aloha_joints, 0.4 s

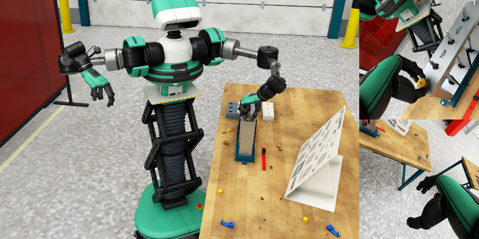R joints 111 110 -80 116 113 -86 -24, 311 -429 350, -2 -1 -100, 82 57 -2, 68, tips 15 5 124, 24 88 125, 6 88 125, -9 40 66, -21 39 59. L joints 92 38 -89 71 125 -108 -112, 456 179 226, -3 -1 -100, 88 48 -3, 17, tips 14 -31 124, 25 -63 126, 6 -62 125, -10 -43 56, -22 -42 51. Torso joints 346. Base. Camera 1678 -653 1012, -81 33 -49, 38 93 0
[1.611, 0.655, -1.553, 1.237, 2.190, -1.886, -1.947, 0.17, 0.014, -0.031, 0.124, 0.025, -0.063, 0.126, 0.006, -0.062, 0.125, -0.010, -0.043, 0.056, -0.022, -0.042, 0.051, 1.940, 1.927, -1.391, 2.030, 1.971, -1.499, -0.424, 0.71, 0.015, 0.005, 0.124, 0.024, 0.088, 0.125, 0.006, 0.088, 0.125, -0.009, 0.040, 0.066, -0.021, 0.039, 0.059, 0.346, 0.000, 0.000, 0.000]

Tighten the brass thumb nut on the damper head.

[1.612, 0.650, -1.555, 1.235, 2.183, -1.891, -1.952, 0.23, 0.014, -0.027, 0.124, 0.025, -0.065, 0.126, 0.006, -0.065, 0.125, -0.011, -0.044, 0.055, -0.022, -0.042, 0.051, 1.940, 1.927, -1.391, 2.031, 1.971, -1.499, -0.424, 0.71, 0.015, 0.006, 0.124, 0.024, 0.088, 0.125, 0.006, 0.088, 0.125, -0.010, 0.040, 0.066, -0.020, 0.039, 0.059, 0.346, 0.000, 0.000, 0.000]
